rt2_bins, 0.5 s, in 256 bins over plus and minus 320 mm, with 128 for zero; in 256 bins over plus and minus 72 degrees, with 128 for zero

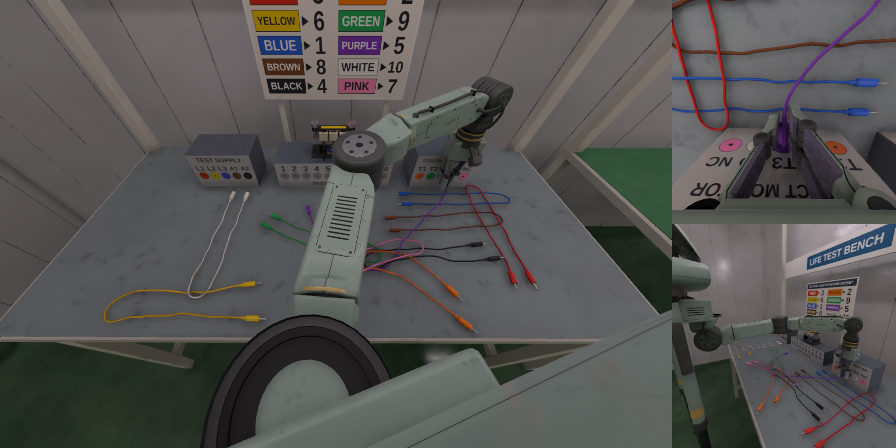R 631 -516 59, -1 1 -100, 29 96 0, 11. Base. Head -18 52. Camera 227 -23 527, 59 -19 -79, -31 -95 0

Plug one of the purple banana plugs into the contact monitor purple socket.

0 133 126 128 128 128 128 242 128 128 128 128 128
